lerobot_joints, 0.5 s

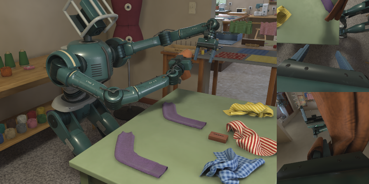R joints 70 -3 -65 65 -12 34 73, 498 240 1053, -5 93 36, -99 0 -15, 4. L joints 107 48 -88 43 -67 114 -96, 526 409 990, -8 -42 -91, -98 18 0, 88. Torso joints 244. Base. Camera 1035 -1054 1362, -51 78 -35, 84 54 -2
{"right_j1.pos": 69.7, "right_j2.pos": -2.5, "right_j3.pos": -64.6, "right_j4.pos": 64.6, "right_j5.pos": -12.2, "right_j6.pos": 33.7, "right_j7.pos": 73.1, "right_grip.pos": 4, "left_j1.pos": 106.9, "left_j2.pos": 48.5, "left_j3.pos": -87.6, "left_j4.pos": 43.3, "left_j5.pos": -67.0, "left_j6.pos": 113.6, "left_j7.pos": -96.2, "left_grip.pos": 80, "t1.pos": 244.5, "forward.pos": 0.0, "left.pos": 0.0, "turn_left.pos": 0.0}

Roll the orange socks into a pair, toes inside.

{"right_j1.pos": 70.1, "right_j2.pos": -2.4, "right_j3.pos": -65.8, "right_j4.pos": 64.4, "right_j5.pos": -9.0, "right_j6.pos": 33.7, "right_j7.pos": 79.7, "right_grip.pos": 0, "left_j1.pos": 106.9, "left_j2.pos": 48.5, "left_j3.pos": -87.6, "left_j4.pos": 43.3, "left_j5.pos": -67.0, "left_j6.pos": 113.6, "left_j7.pos": -96.2, "left_grip.pos": 80, "t1.pos": 244.5, "forward.pos": -0.1, "left.pos": -0.1, "turn_left.pos": 0.0}
